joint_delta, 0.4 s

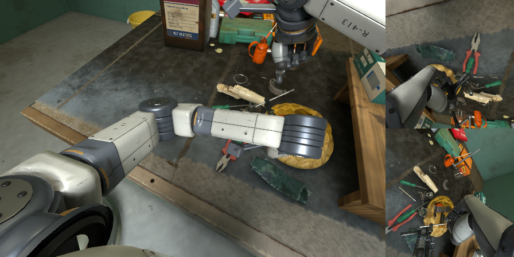R joints 103 8 -85 73 -111 100 -125, 515 -19 285, -15 -27 -95, 99 -1 -16, 0, tips 21 44 81, 17 48 125, 6 44 75, -10 40 66, -22 39 59. L joints 64 6 -75 105 30 -104 -65, 459 -33 168, 88 30 -36, 19 46 87, 43, tips 15 -20 124, 21 -72 126, 4 -85 125, -12 -84 122, -27 -74 109. Torso joints 175. Camera 108 30 557, 55 24 -80, 41 -91 0

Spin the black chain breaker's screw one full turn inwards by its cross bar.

R489517495524494494509500t500500500i500500500m500500500r500500501l500500500 L536452452454489509507486t501464487i499524493m501512498r501506500l500500500
